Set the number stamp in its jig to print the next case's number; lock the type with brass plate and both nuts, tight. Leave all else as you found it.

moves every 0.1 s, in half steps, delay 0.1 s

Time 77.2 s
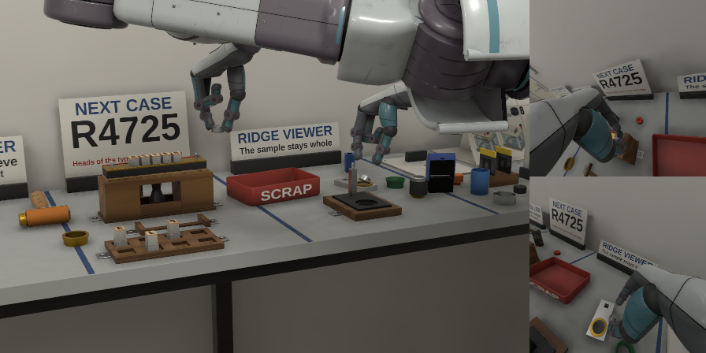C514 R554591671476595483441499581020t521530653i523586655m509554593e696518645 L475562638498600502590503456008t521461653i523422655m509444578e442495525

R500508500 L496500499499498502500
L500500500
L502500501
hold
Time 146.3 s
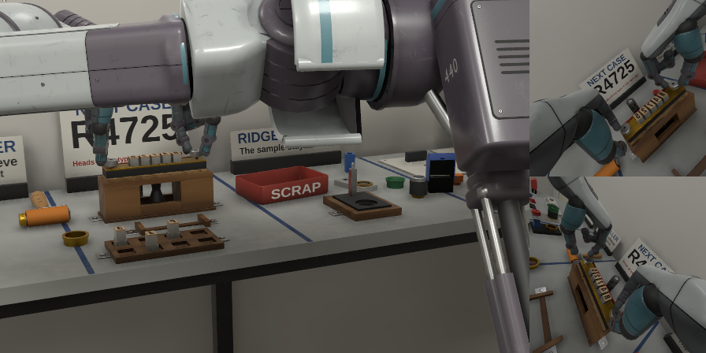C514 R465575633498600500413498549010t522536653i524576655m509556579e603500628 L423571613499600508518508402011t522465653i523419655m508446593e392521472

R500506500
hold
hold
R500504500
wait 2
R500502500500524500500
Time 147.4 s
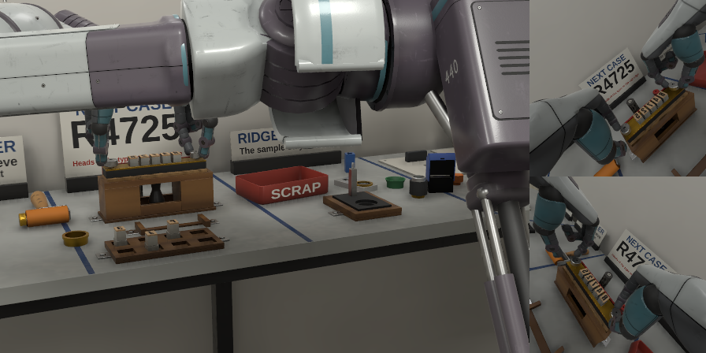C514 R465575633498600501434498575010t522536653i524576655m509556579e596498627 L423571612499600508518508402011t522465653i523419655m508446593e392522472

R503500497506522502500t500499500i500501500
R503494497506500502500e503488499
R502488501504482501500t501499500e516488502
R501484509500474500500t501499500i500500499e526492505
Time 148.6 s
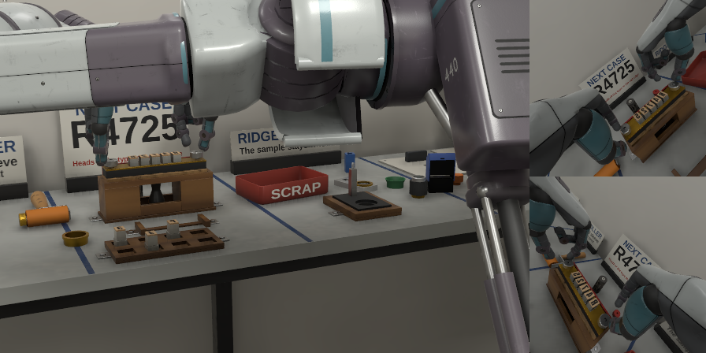C514 R464573639495600503423494563012t521535653i524581655m509554590e601498627 L423571613499600508518508402011t522465653i523419655m508446593e392521472

hold
R500502500 L500502500
R501508498 L498508499
R499514496 L499514502
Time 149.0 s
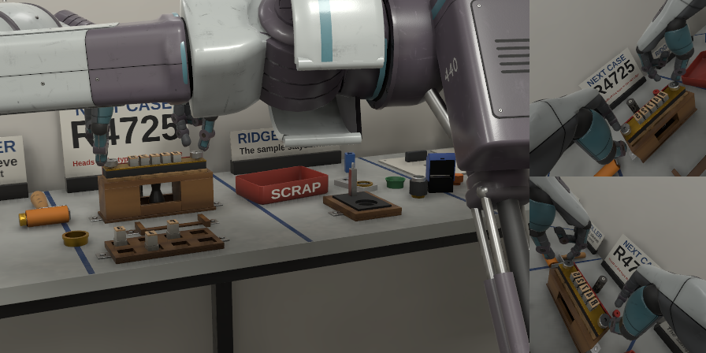C514 R464573639495600503423494563012t521536653i524580655m509555593e601498627 L423571613499600508518508402011t522465653i523419655m508446593e392521472

R496512482 L513512511
R491510467t501499500 L527506518
R477510464 L540506508
R471510468t507497501e468502495 L540508502
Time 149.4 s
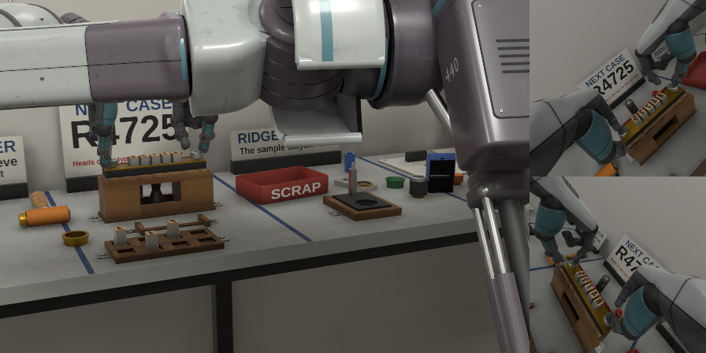C514 R463573635495600503423494563010t516537652i524580655m509555593e599499627 L426572615499600508518508402011t522465653i523420655m508446593e392519476

R503514467t508498501e496496499 L518508528i500501500
R538514465t510499501 L490506556i500502500
R542506496t503500501 L476500538
R527498525t499501500 L471498502
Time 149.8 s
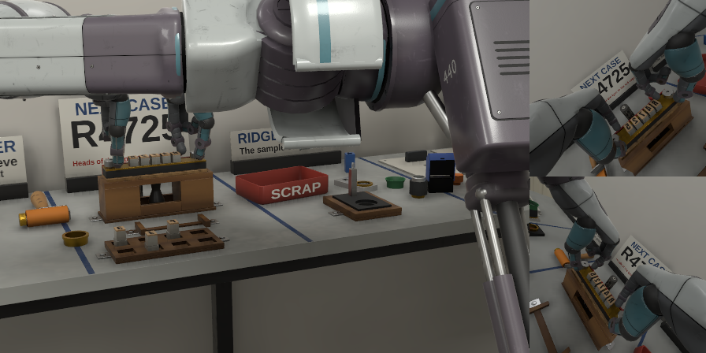C514 R465575628495600504423494563014t524534653i524581655m509555593e602498627 L428573621499600507518508402015t523468654i523419655m508446593e391513483

R526500535t497501500i499498500 L458502493t497495500
R529504536i499494499 L454504498t494494499
R497510539i499494499 L478504477t495491499
R460510541i499496499e457502495 L508504450t498492499
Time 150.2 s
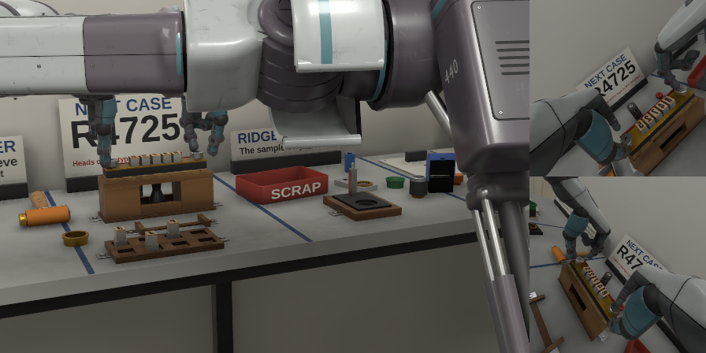C514 R470574634494600504423493563012t522535653i524581655m509555593e606499628 L421572620499600508518508402013t521466654i523419655m508446593e391517478

R455504507i499499500e451496493 L524502464t500499500
R472494473i500501500e472490494 L532500494t501502500
R474496465 L543500505
R470498470t509507499 L544502501
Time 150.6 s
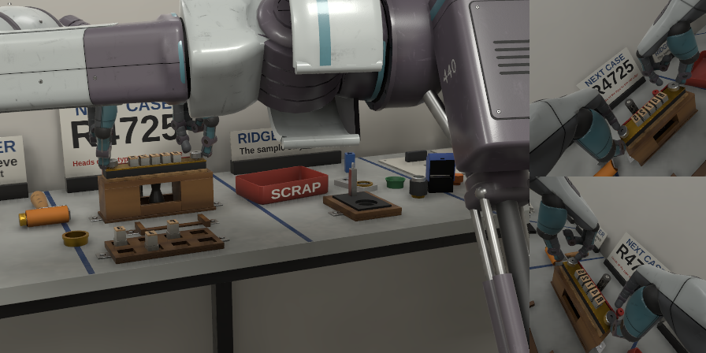C514 R463575635496600503423495563018t514529654i523580655m509555593e599498627 L426572615499600508518509402012t520463653i522415656m508446593e392519476

R501500467t509510499 L518506526i501505499
R539500467t506510498 L489504555i501504499
R544500495500500500500t501503500 L476500538i500501500
R529500525t498499500e526494503 L471498502t500499500
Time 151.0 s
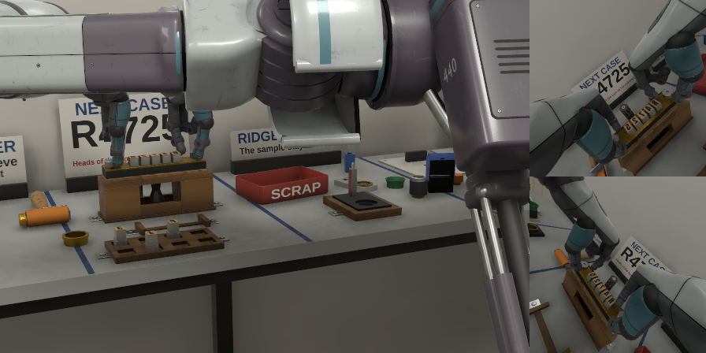C514 R465575628495600504423494563010t524538653i523581655m509555593e602499627 L428573621499600508518508402014t522468654i524420655m508446593e391512484

R525502537e525496502 L457502495t498495499i500499500
R531506539e533496503 L453502500t497494499i500499500
R497510539t499499500i499496499 L480502478
R460510541i499497500 L510502448t499494499
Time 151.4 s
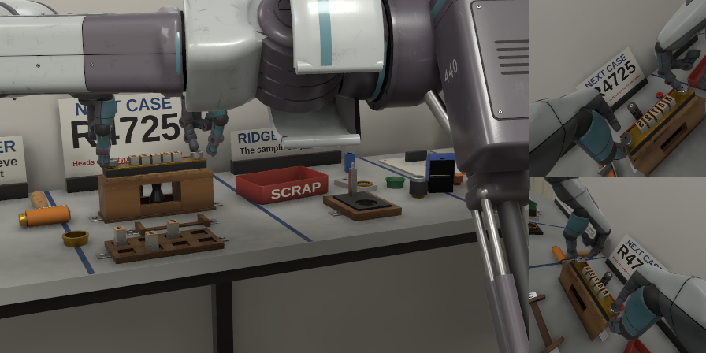C514 R470574634495600504423494563012t522536653i524581655m509555593e606498628 L421572620499600508518508402012t521465653i524420655m508446593e391517478

R455504507i499499500 L524502462t500499500
R472496473i500500501 L529500496t501501500
R472496465i500501500e472492494 L541500504i500503499
R470500470t508506500 L544504501i501505499
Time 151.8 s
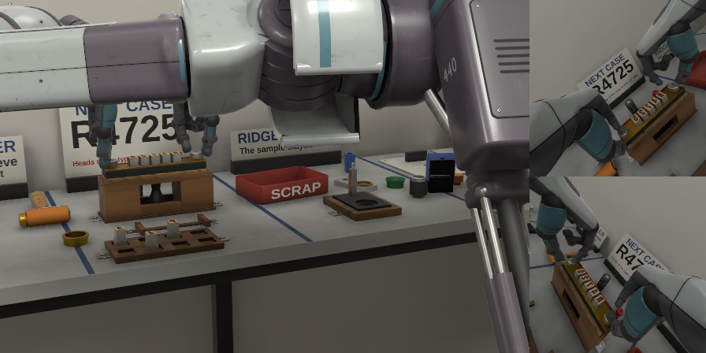C514 R463575634496600503423495563018t515529653i523580655m509555593e599499627 L426572615499600508518509402012t521463653i523416655m508446593e392519476

R501500467t508509500 L520506528t500501500
R539502467t506509499 L489504555i500504499
R544500497t501503500 L476500538i500501500
R527500527t498499500i500499500e526494503 L471498502i500499500
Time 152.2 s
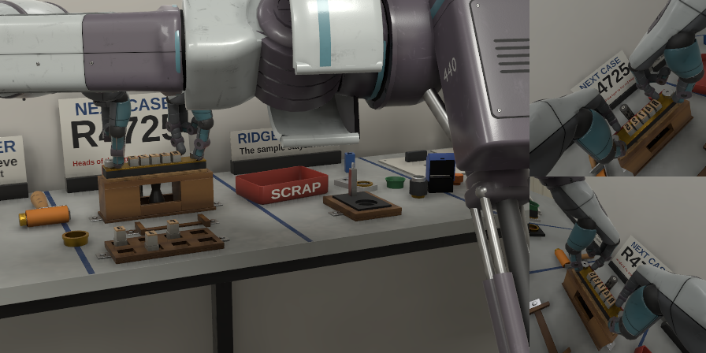C514 R465575628495600503423494563011t524537653i523582655m509555593e602498627 L428573621499600508518508402014t523468654i523421654m508446593e391512484

R526502535 L457500495t497495499
R530506534i499495499 L451504499t495494499
R495510538 L478504477t495492499
R457510542i500496500 L508504450t498493499
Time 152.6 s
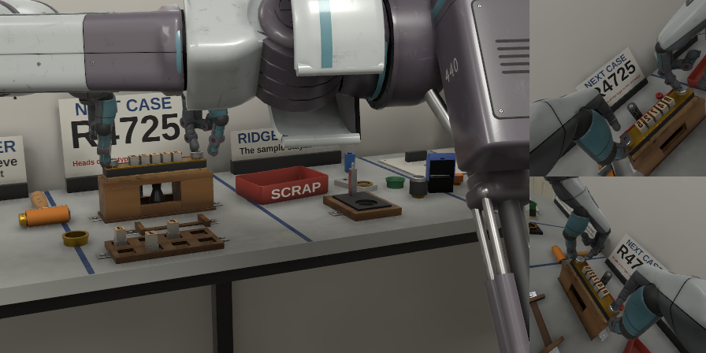C514 R470574634495600504423494563012t522536653i523581655m509555593e606498628 L421573620499600508518508402012t521466653i524420654m508446593e391517478

R455504507i500499500e455502494 L524502464t501499500
R472496471i500501500e472488494 L532498494t502502500
R472496465 L544498503i500502500
R470500470t508506499 L544502501
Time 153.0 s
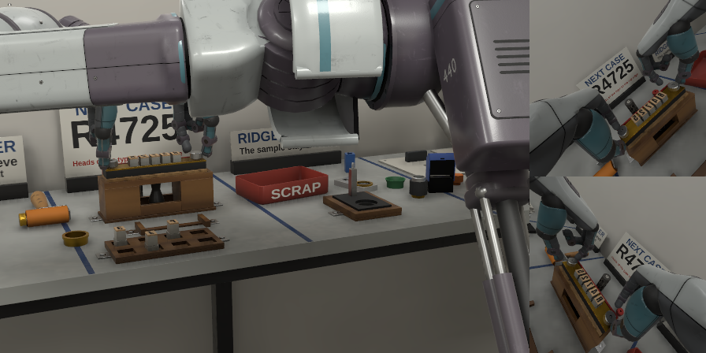C514 R463575635496600503423495563018t515529654i523580655m509555593e599498627 L426572615499600508518509402012t521463653i523416655m508446593e392520476

R501500467t509509499 L518506528i500505500
R538502465t506510498 L489504555i500503500
R543500494t501503500 L476500538i500501500
R528500527t498499500e526494503 L471498504i500499500
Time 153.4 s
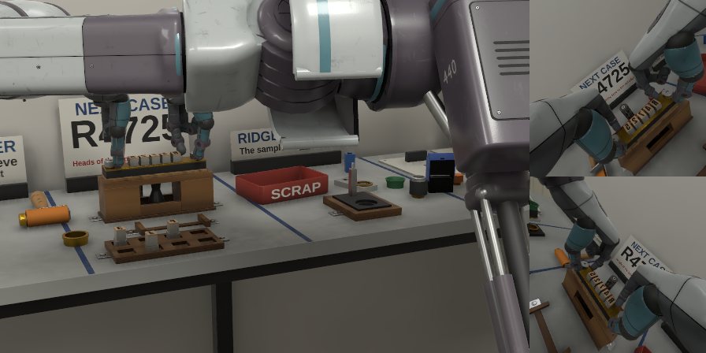C514 R464575628496600504423494563011t524537653i523581655m509555593e600498627 L429573620499600508518508402012t522465653i523420655m508446593e391514483

R526500535 L457502495
R535508534 L452504504t495494499
R525510520i499495499 L469504510t495492499
Ri499495499 Lt498492499
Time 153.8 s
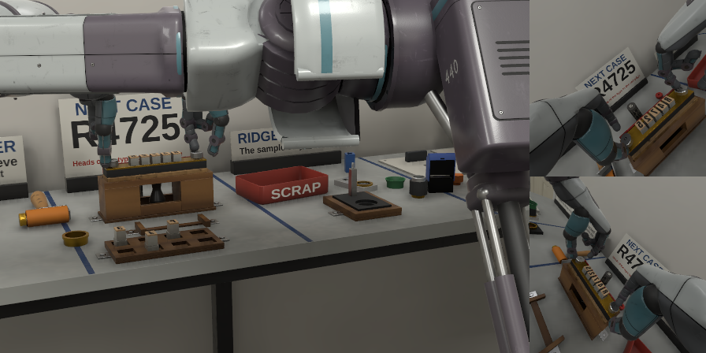C514 R471574633495600504423493563013t522536653i523583655m509555593e608498628 L421573621499600508518508402014t521467653i523420655m508446593e391515481

L499500502t500498500
Ri500497500 Lt501501500
Lt502502500
Lt502502500
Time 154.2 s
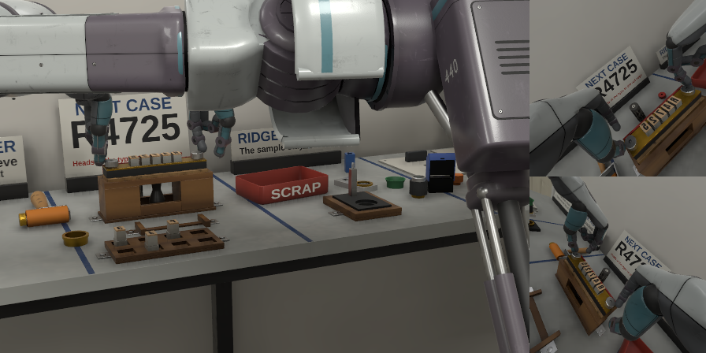C514 R472575634495600503423494563011t522536653i523580655m509555593e608498628 L420573622499600508518508402010t520463653i523420655m508446593e391515481

hold
Ri500499500 L501500498
Ri499500500
Lt502501501
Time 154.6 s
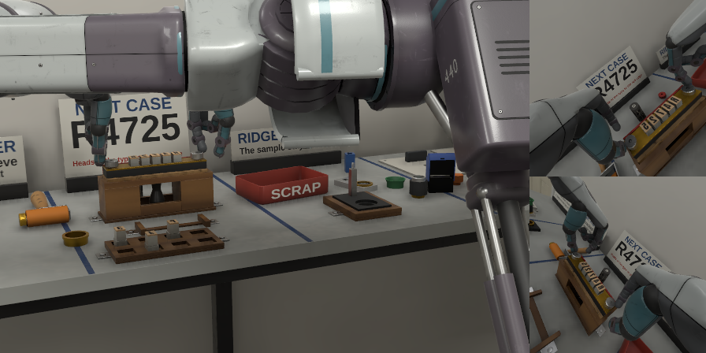C514 R472575634495600503423494563011t522536653i523579655m509555593e608498628 L420573622499600508518508402011t521464653i523420655m508446593e391515481

hold
hold
R468502518i499500499 L508502465
R440500530i499501499e447504494 L518502438e508548441
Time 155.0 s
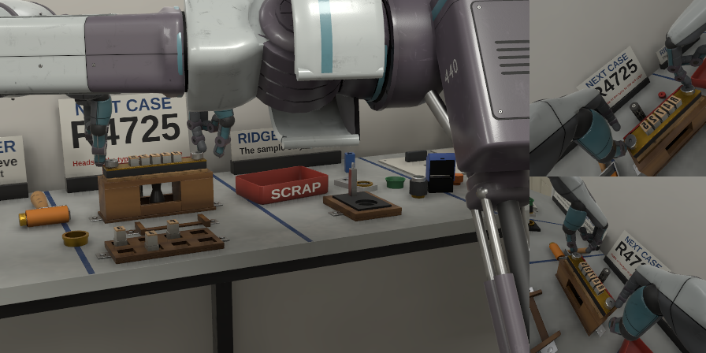C514 R470575636495600503423494563011t522536653i523579655m509555593e606498628 L421573619499600507518508402012t522465654i523419655m508446593e391518478

R449500505 L525502460
R475498476i500501500 L531500496t499500500
R477502468 L544500507t499499499
R474502472t508507500 L545504504i501506499
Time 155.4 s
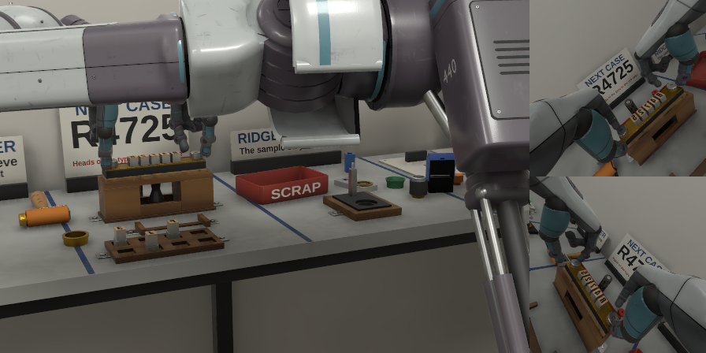C514 R463575634496600503423495563018t516530653i523580654m509555593e600498627 L426572614499600509518509402014t522465654i522415656m508446593e392520474

R503502467t508509499e498492499 L518508528i501506499
R537502467t505510499 L489506555
R544502495t500502500 L474500537i500501499
R528498527t498499500 L469496504i500499500e502500490
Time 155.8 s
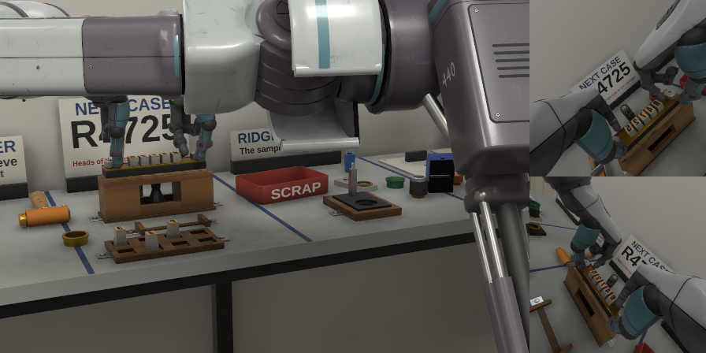C514 R466575628495600503423494563010t524538653i524582655m509555593e602497627 L428573621499600507518507402014t524468654i523421655m508446593e391514483

R526500535i499499500 L458500493
R529506536t498498500i498497500 L456502499t496495499
R495510538i499495500 L481504476t496494499
R460508541 L508504450
